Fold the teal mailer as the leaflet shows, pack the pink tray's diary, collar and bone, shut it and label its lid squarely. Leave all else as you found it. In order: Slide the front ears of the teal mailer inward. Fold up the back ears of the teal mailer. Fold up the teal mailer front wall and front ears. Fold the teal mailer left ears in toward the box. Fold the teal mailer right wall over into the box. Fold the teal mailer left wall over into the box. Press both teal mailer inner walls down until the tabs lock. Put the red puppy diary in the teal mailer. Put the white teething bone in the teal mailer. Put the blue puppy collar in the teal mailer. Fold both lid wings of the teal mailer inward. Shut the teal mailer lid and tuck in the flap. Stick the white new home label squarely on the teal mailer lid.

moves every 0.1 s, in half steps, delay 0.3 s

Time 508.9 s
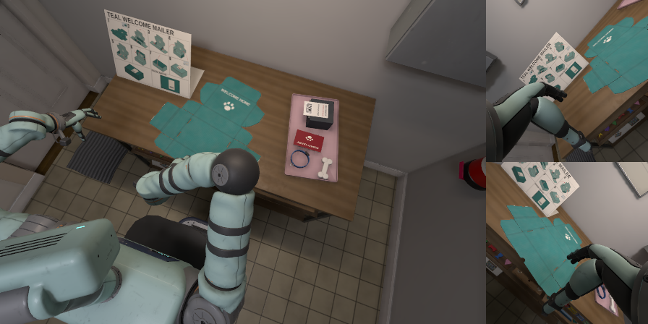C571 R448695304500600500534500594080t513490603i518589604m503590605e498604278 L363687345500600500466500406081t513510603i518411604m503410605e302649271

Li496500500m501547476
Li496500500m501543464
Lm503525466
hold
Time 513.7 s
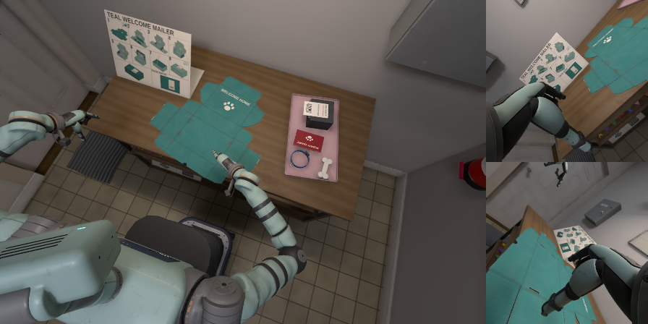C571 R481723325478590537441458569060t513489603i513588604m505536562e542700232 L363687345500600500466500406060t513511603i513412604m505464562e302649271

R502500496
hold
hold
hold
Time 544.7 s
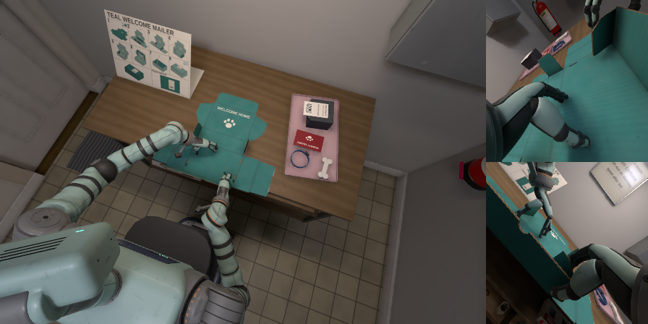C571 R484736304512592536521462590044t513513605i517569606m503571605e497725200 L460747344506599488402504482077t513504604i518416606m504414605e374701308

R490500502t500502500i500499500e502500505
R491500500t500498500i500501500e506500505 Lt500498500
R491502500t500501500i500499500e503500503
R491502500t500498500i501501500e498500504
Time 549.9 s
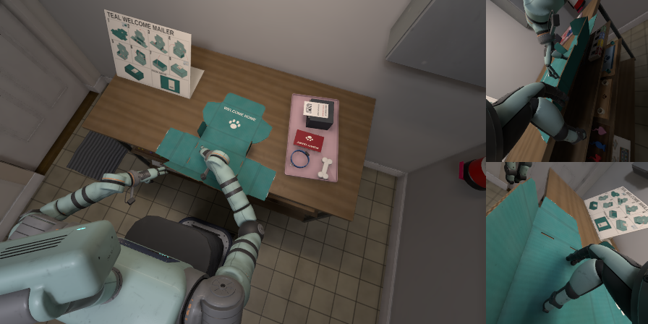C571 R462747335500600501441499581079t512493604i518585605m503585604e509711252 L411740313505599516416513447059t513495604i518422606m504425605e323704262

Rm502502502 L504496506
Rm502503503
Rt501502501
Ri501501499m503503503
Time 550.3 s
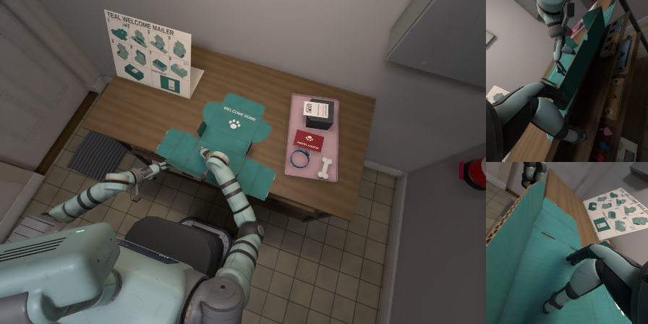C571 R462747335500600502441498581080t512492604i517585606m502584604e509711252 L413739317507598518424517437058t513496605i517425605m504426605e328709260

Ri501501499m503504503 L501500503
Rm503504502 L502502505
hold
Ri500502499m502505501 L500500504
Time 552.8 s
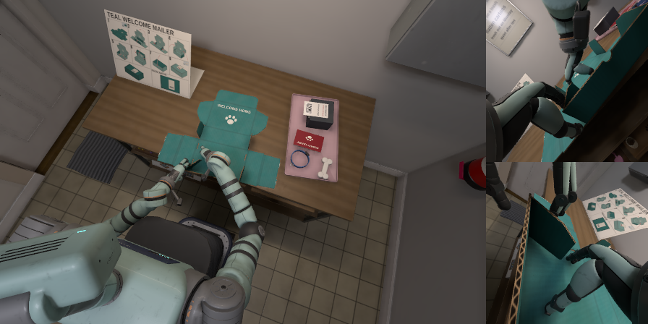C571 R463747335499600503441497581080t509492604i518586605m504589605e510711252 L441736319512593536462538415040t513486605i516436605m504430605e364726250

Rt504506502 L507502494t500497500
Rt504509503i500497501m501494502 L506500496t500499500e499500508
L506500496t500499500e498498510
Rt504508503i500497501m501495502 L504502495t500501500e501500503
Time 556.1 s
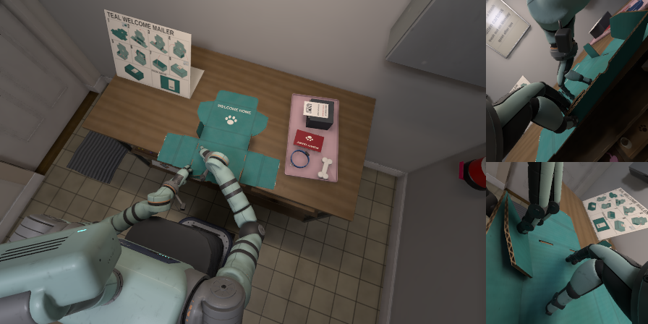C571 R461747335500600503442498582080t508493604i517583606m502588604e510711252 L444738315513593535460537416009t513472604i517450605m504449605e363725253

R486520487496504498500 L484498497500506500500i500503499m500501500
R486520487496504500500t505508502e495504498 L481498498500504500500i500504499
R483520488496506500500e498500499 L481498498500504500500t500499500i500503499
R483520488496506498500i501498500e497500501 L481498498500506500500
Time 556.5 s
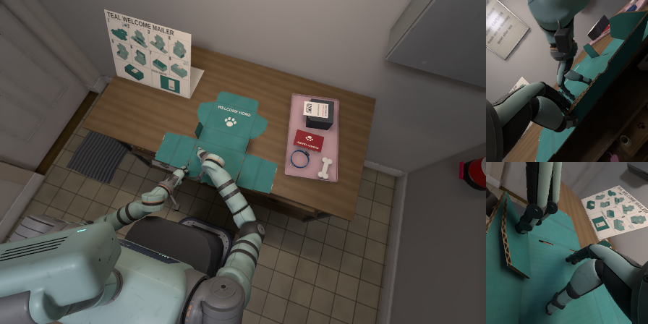C571 R458747334500600502446498584080t508493604i517583606m502588604e510711252 L440738314514593535457537418008t513471604i518451605m504450605e357724254

R488520488496504498500t505507502m502495501e498502499 L486498498
Rt505506502i501499500
Rt505505502i501501500m502496502
Rt505504502
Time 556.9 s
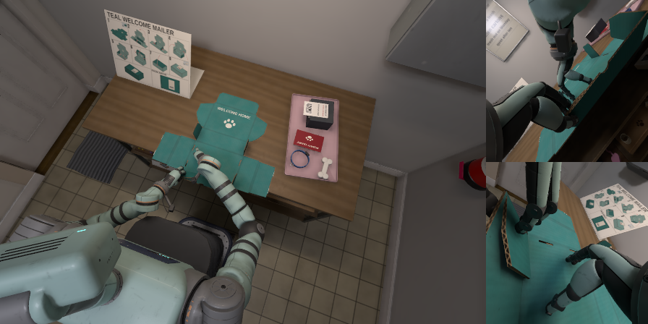C571 R455747332500600502449498586080t508493604i517582606m502588604e510710253 L437737314515593534454538420008t513471604i518451605m504450605e351722255

Rt505503501i501502499
Rt505505502i501500500 L497498501t500499500i500501500
Rt505509502i500497500m502494501 L497496501t500499500i500501500
Rt505508502m502495501 L499492502t500501500i500499500m500499500
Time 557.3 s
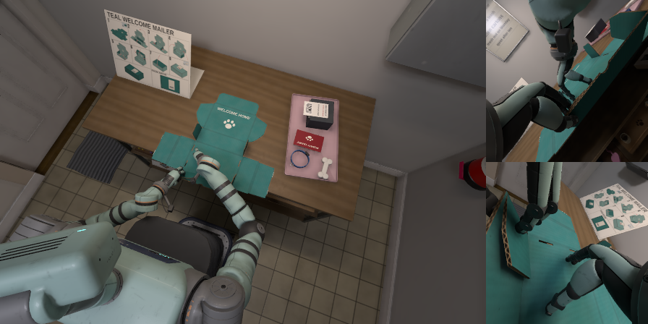C571 R455747332500600503449498586080t508493604i517583606m502588604e510710253 L436737313516593534454538420008t513471604i518451605m504450605e350722254

Ri500499500 L499488502t500502500i500499500m500498500
Rt505506502i501500500 L496482498t499500500i500500499m500499500
Rt505505502i501501500m502496502 L493472490t500500499m500499500
Ri501502500 L494462484t500503499i500497499m500496500e502500496
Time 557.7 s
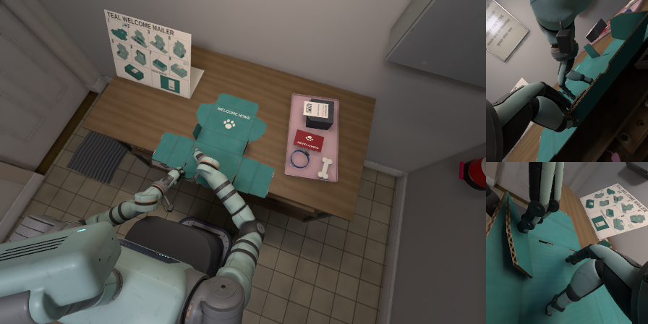C571 R455747332500600502449498586080t508492604i517582606m502588604e510710253 L436737314516593534454537420009t514472604i518450605m504450605e351722254

Rt505504501m502497501 L493458482t500508499i500490500m500492500
Rt505504502 L495464496495502496500t500505500i500493500m500495500
Rt505508502i500498500m502495501 L500478524484506486500t500508501i500491501m500492501
Rt505507502 L504488545478506479500t500504501i500496501m500495501
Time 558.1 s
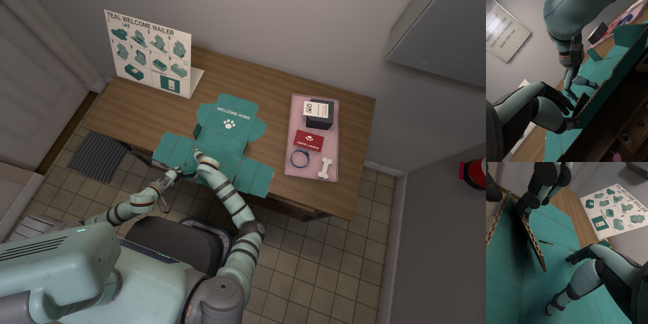C571 R455747332500600503449498586080t508492604i517583606m502588604e510710252 L435730311516593534454538420014t513474604i518448604m504447605e351722254

Rt505505502i501500500m502495502 L505490553477506477500t500507500i500494500m500493500
Rt505505502m502496502 L505488553476508476500t500504500i500497500m500496500
Rt505504502i501502500 L505488553476508476500t500506500i500494500m500494500
Rt505505502 L503488552476506476500t500503500i500497500m500497500
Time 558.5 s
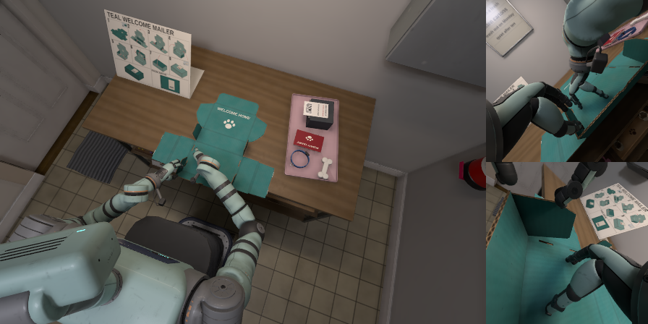C571 R455747332500600502449498586080t508492603i517582606m502588604e510710253 L436726317527594522455533417031t513482604i518439606m504439605e351722258

Rt505509502i500498500m502495501 L503488552476506476500t500506500i500494500m500494500
Rt505512503i500495501m502494502 L503488552477506477500t500503500i500497500m500497500
Rt505511503i500496501 L504486550477508477500t500506500i500494500m500494500
Rt505508503i500497501m502495502 L504488550476508474500t500503500i500497500m500497500
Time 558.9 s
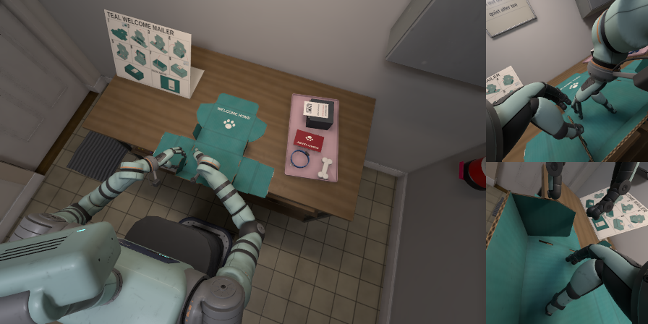C571 R455747332500600503449498586080t508492604i517583606m502588604e510710252 L437724327545589503455525414041t513487604i518434605m504434605e348718270

Rt505506502i500499500 L505490553476506474500t500506500i500494500m500494500
L505492553478504475500t500503500i500497500m500497500
Rt505508502i500497500 L507496549479500473500t500506500i500494500m500494500
L507500547478498471500t500504500i500497500m500497500
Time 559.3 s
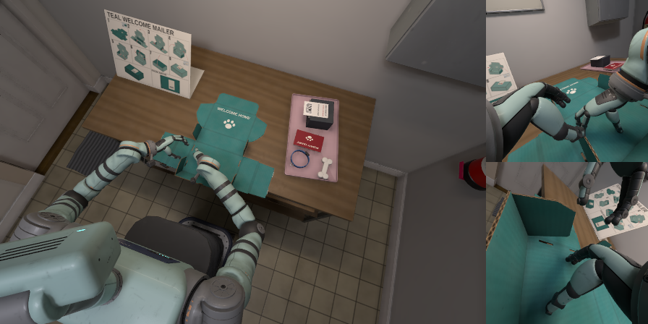C571 R455747332500600503449498586080t508493604i517583606m502588604e510710252 L439721338560578485454518413052t513492604i518428605m504428605e345713282

Rt505507502i500498500 L509504548478498471500t500506500i500495500m500494500
Rt505505502i501499500m502496501 L509506548480496471500m500497500
Ri501500500 L512506547481494470500t500506500i500494500m500494500
Rt505504501i501501500m502497501 L512506547481496470500i500496500m500496500
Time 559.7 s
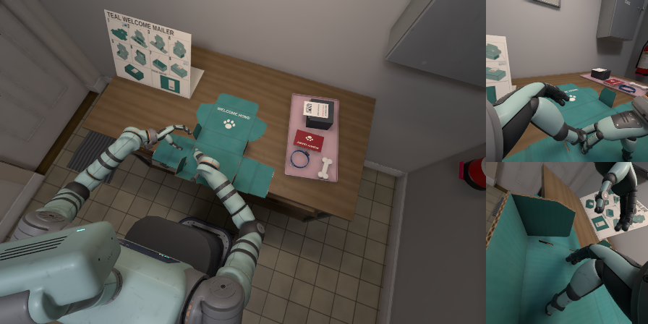C571 R455747332500600502449498586080t508492604i517583606m502588604e510710252 L441720349575560472457513411063t513498604i518423605m504423605e347710288

Rt505503501 L510506546480496471500t500505500i500495500m500494500
L513510545478496471500t500504500
Rt505502501i500501500 L517518540477496472500t500504499i500496499m500495500
L524534535476494474500t500504499i499497499m500496500
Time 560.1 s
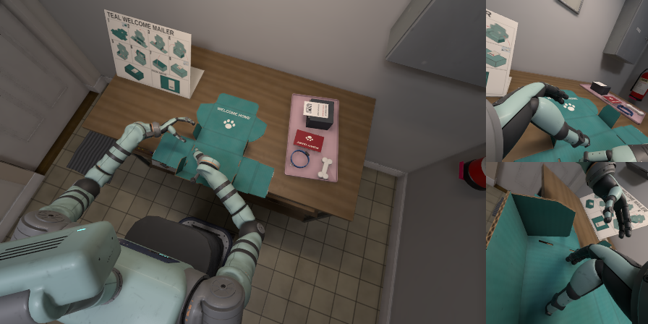C571 R455747332500600502449498586080t508492604i517583605m502588604e510710252 L444721359587537467461508408075t513504604i518417606m503417605e355711292

L531554525475494478500
L529566513479496484500i500497499m500498500
L520568500493498490500
L510556493502498496500
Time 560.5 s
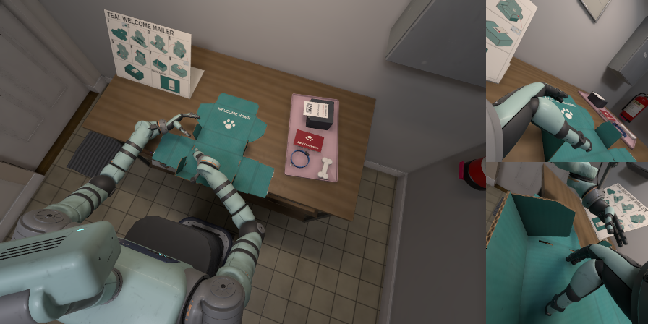C571 R455747332500600502449498586080t508492603i517584606m502588604e510710253 L449727368593512465465499406081t513509604i518413605m503412605e369712295

L502528495
hold
R500498500500500500500 L499498502500500500500
hold
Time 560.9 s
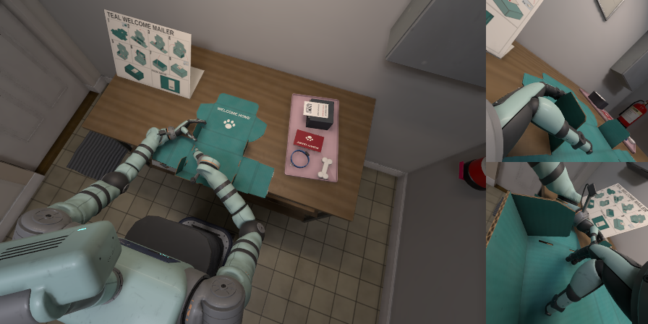C571 R455747332500600502449498586080t508492604i517584606m502588604e510710253 L453739368594503466466497406081t513510603i518411604m503410606e382710298

R498500499
Ri500501500
hold
R504498500
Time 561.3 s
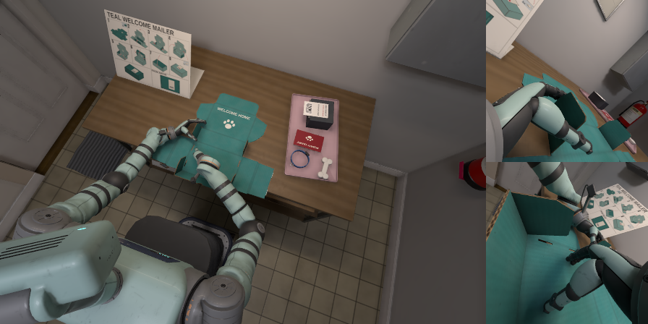C571 R455747332500600502449498586079t511493604i517584605m504586605e510710253 L453739368594503466466497406081t513510603i518411604m503410606e382710298

R515492500498496499500 L497494497
R525490502497490501500 L496490494497500501500
R528498506497490501500t500499500m500501500 L497488492
R524510504498492499500t500499500 L497484488497500501500
R512518499498496499500 L493478477495500502500
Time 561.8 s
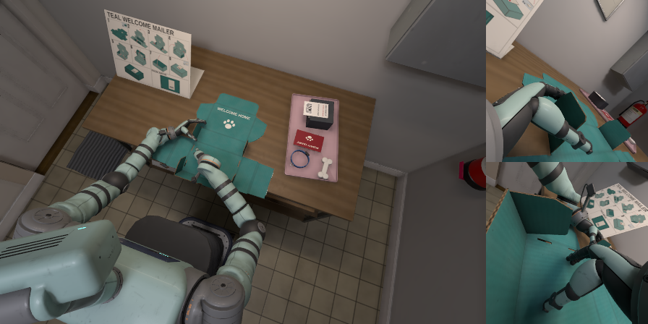C571 R456747333500600502448499585079t513493604i517585605m504585605e511709253 L452739368594503466466497406081t513510603i518411604m503410606e381710298

R504524495m499500501 L490472469494500504500
L488466464492498503500
R503522497i501500500m498499502 L487464459490498502500
L486466457488498503500i499503501
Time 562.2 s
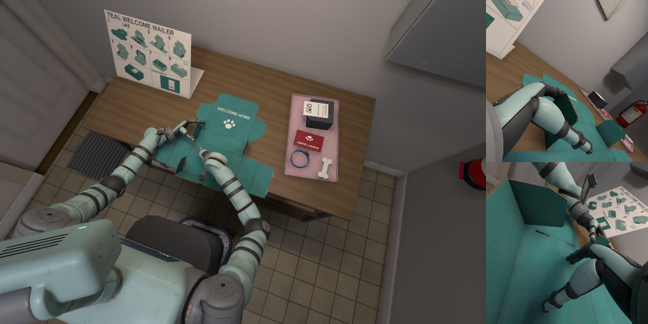C571 R460747334499600501443499582080t513493604i517585605m505586604e514707254 L452736366594503466466494406081t513510603i518411604m503410605e376713294

Rt500501500m498499502 L484472451488496503500m499505501
Rm498499503 L483478449488496503500i500501500
L484488447488498503500m498508502
Rt500502501 L482498446490498502500m497509502
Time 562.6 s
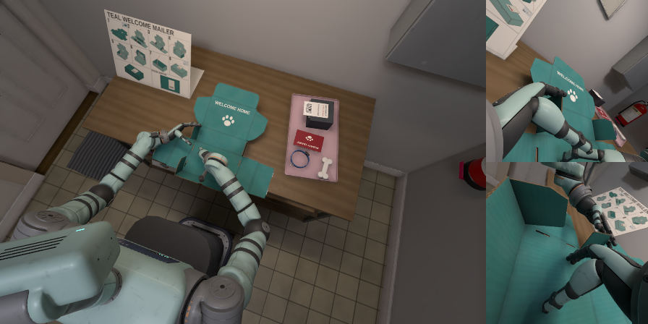C571 R460747334499600502443498582080t513492604i518586605m504586604e514708254 L448728357594504467468486406081t513511603i518410604m504405604e364717286

L483508449i500499500m497509502
Rm498498502 L485516454498498499500
L487520461501498498500m496505501
Rt500502501 L491520472503498497500
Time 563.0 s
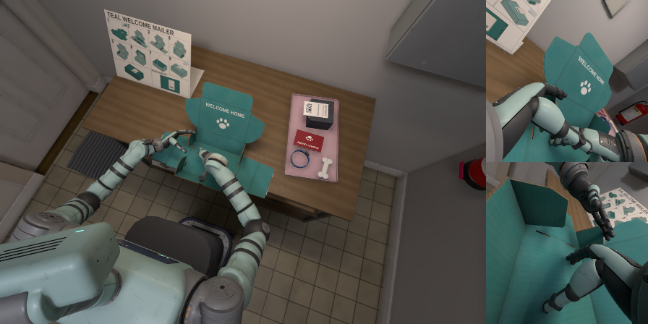C571 R460747334499600502443498582080t512492604i518586605m504586605e514708254 L445724346595504470471479407081t513511603i518412604m507408605e353717279

L493520482508500497500t500499500i500501500m497501500
Rt501502501 L497522492518500495500t500495502i500504502
Rm498497503 L500522500518500495500t500488503i500508502m497505500
L502518505512502497500t498497501i500503501m498502500
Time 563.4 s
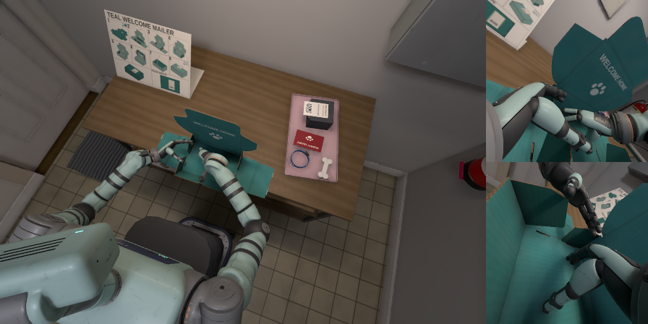C571 R460747334499600502443497582080t512493604i518586605m504586605e514708253 L442727338596503471472481406081t513510603i518411604m505414606e350720269

L500516509507502499500t495498500i500503500m497503500
L500516509503502499500t494501500i500496499m497500500
Rm498496502 L500514509503502499500t492496500i500499499m496501500
L500514511503502499500t492491501i500502500m496502500
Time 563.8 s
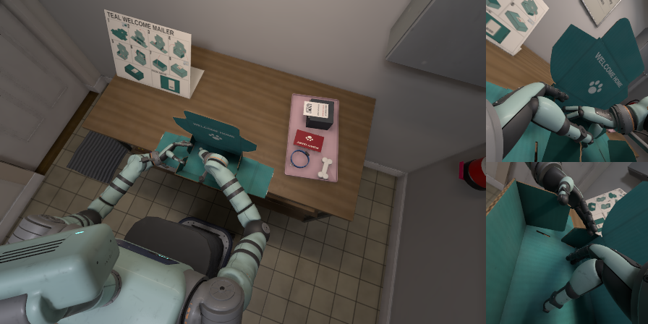C571 R460747333499600502443497582080t512493604i518586605m503587605e514708253 L442730336596503471472495404073t519502606i518419607m507415605e356722265

L501516512503504499500
Rt502501500m498495501 L501516512503504499500t491494500i500504501m496502500
L501516512503502499500m496501500
Rm499495501 L501516512504502500500t491499499i499503500m496500500
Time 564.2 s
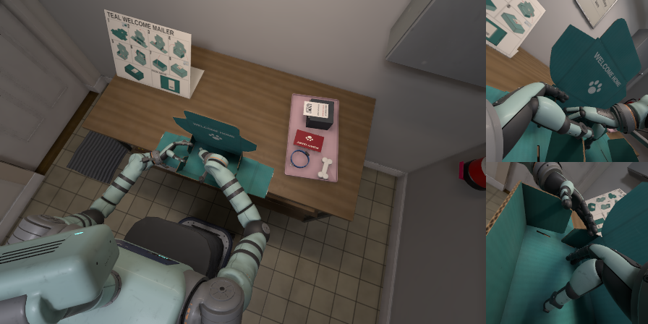C571 R460747333499600503443497582080t512494604i518586605m503587606e515708253 L441730337595503470470499405066t523497606i518419606m507418606e358723265

Rt503501501 L501516513505502498500
Rm499494502 L502516514503504497500t490501499i500503499m496499499
L503516512503504499500t491499499i500505499m496502499
L501516512504502500500t491495498i500510498m495507499
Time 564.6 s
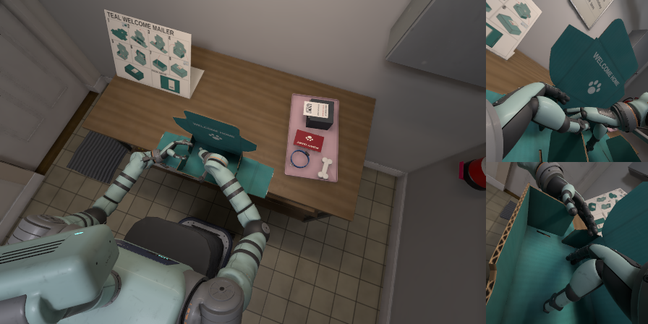C571 R460747333499600502442498582080t512493604i518586605m503587605e514708254 L442731338595504468468504405052t523487606i518423607m508423606e360723267

L501518513505502498500t492494498i500510498m495508499
Rt504501500m499493502 L501516513503502497500t492498499i500508499m496507500
L503516512505502498500t494500500i500505500m496505501
L503514512505502498500t495504501m496502501
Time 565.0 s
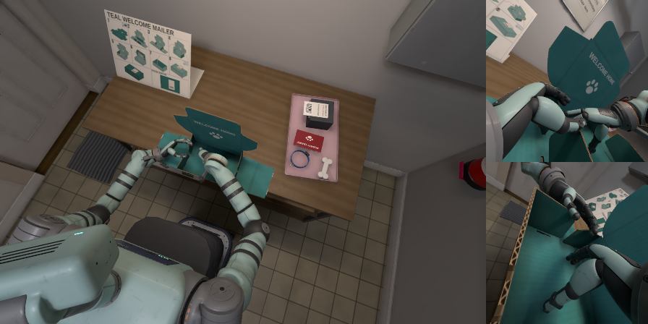C571 R460747333499600502442498582080t512493604i518586605m503587605e514708254 L442732339594504466466510406039t521481605i518430606m508429605e363723269

Rm500493502 L503514512503502497500t495506501m496499500
Rt504502500m500492502 Lt496507501i500499500
L501512507497500501500i500498500m497497500
Rt504503501 Lt497507501
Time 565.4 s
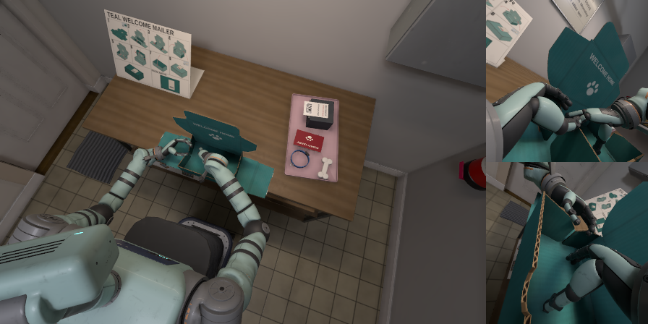C571 R460747333499600502442498582080t512493604i518586605m503587605e514708254 L442732341594504465465517408025t517476603i518439605m507438605e366723270

Rt504503500 Li500498500
R505508498t504506502i499498500m499489502 Lm497497501
R511466496499502497500m499488502
R513422495504502495500t500504502i500497500m500492501 Lt496507500i500499500
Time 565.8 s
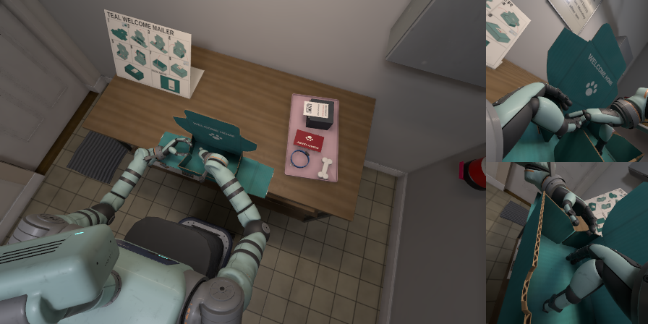C571 R460747334499600502442498582080t513493603i518586605m504587605e514708254 L443732341594503465465519408028t516478604i518438605m507439604e367723271

R514398493506500496500t497503500i500499500m500504499
R511396496506500496500t497508500i500496501m501505499
R503398508509500495500t498500499i500497500m500501499 Lm496497500
R494404524511500494500t499498500i500498500 Lt496506501
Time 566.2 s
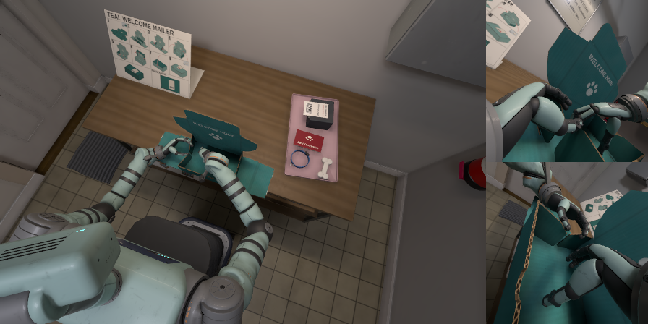C571 R462739333501600504443497582070t516498605i517583605m503577607e518706254 L443732341594503465465519408030t517480604i518437605m507438605e367723271

R481412542516500494500t499497499i500502499m500500499
R477420556518500493500t500502500i500497500m500495500
R480430564518500493500t500502499i500496500m500496500
R491450568518500495500i500498500m500499500
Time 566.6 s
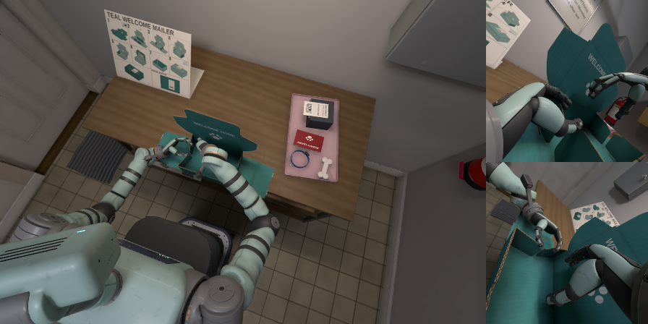C571 R463717334504599511443493582067t513500605i518580606m503581606e521699260 L443732341594503465465519408031t517480604i518436605m507438605e367723271

R508480571516500494500t500503500i500498500m500499500
R518506572516500494500t500509500i500495500m500497499
R523520567515500496500t500511500i500492500m500496500
R522526563515500496500t500511500i500493500m500496500
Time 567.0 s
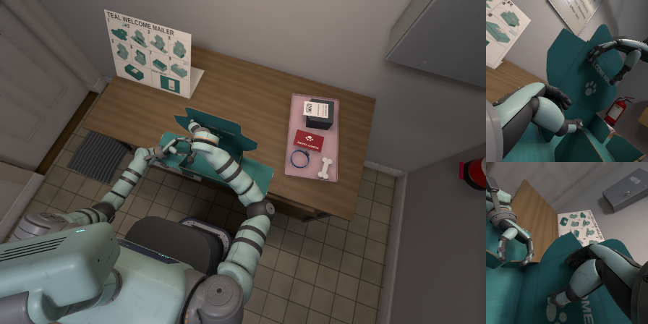C571 R460702348509597524442485580063t513501605i518577606m503577605e516690270 L443732341594503465465519408032t517480604i518436605m507437605e367723271

R520532557513500495500t500498500i500499500m499499501
R517528545511500496500i500502500
R509516524
R506502492
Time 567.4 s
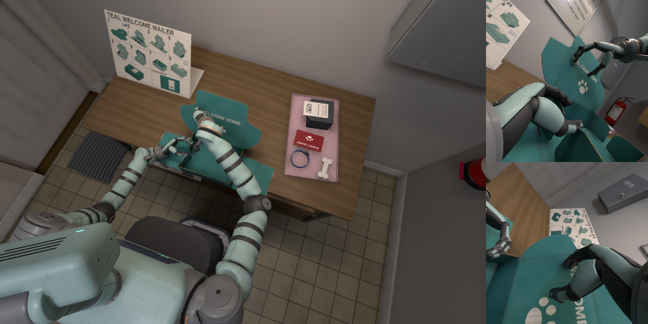C571 R464705363513593535441479578048t513511605i518571606m504573605e514688273 L443732342594503465465520409036t516482604i518436605m509430605e367723271

R509494445
R514492410
R515490397
R515490397
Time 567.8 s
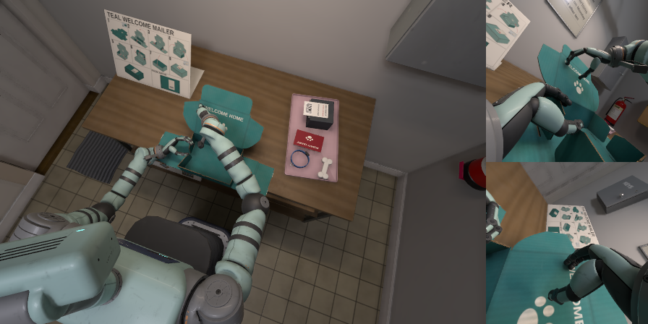C571 R466708368514591539441476577053t513507605i518572606m504572605e513688273 L443732342594503465465520409036t516482604i518436605m509430605e367723271

R515490397
R512490414
R505494454
hold
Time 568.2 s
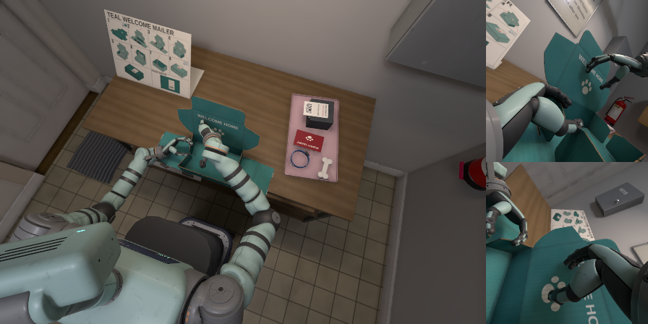C571 R470706347514591540441475577054t513506605i518572606m503573606e523697261 L443732342593503465465520409033t517481604i518436605m508435605e367723271

hold
R499500502
hold
R503500499
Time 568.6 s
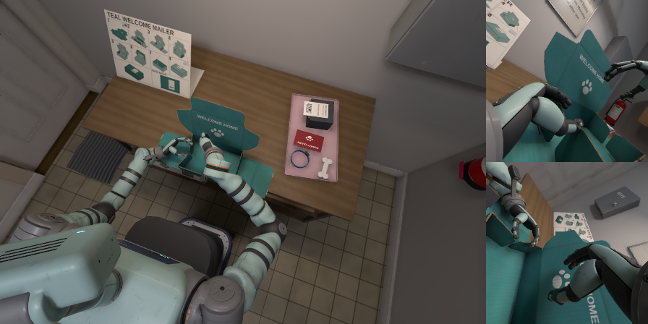C571 R471705335514591540441476577054t513506605i518572606m503573606e527700254 L443732341594503465465519408032t517481604i518436605m507436605e367723271

R526506476499500506500e519514462
R555516446498498514500t500501500i500499500m500498500
R572522427498496519500t500504500i500498500
R575524424497496521500t500501500i500500499m500499500
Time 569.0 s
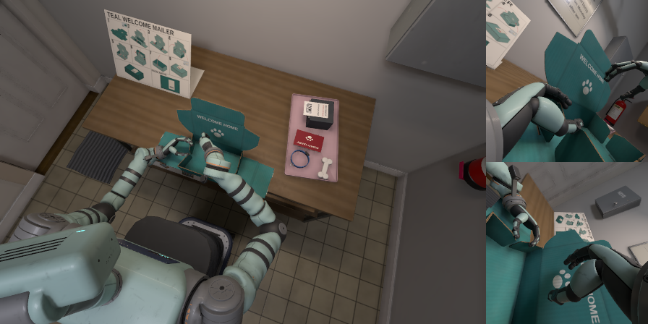C571 R471705335514591539441476577054t513506605i518572606m503573606e528700254 L443732341594503465465519408032t517481604i518436605m507436605e367723271

R575524426496496520500t500505500i500497500m500498500
R574524428496496518500t500499500i500499500m500499500
R574522428496496518500t500499500e546466378
R572524427496496518500
